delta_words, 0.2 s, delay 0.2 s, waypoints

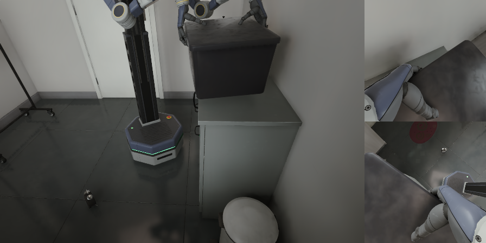R 57 228 1023, 73 66 -16, -68 71 -19, 96, tips 15 -12 123, 21 107 123, 4 108 124, -13 107 121, -28 104 102. L 319 221 1037, -58 70 -41, -81 -52 26, 96, tips 15 9 122, 21 -109 123, 4 -109 124, -12 -107 121, -28 -104 102. Camera 1353, -2 59 81, 100 4 0

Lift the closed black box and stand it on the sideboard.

R right 71 up 6 away 34 ccw 1 tipright 5 close 6t500500500i500472506m500467501r500493502 L right 26 down 8 away 25 cw 2 tipleft 4 close 8t498499500i500518505m500535500r501515503l500500500
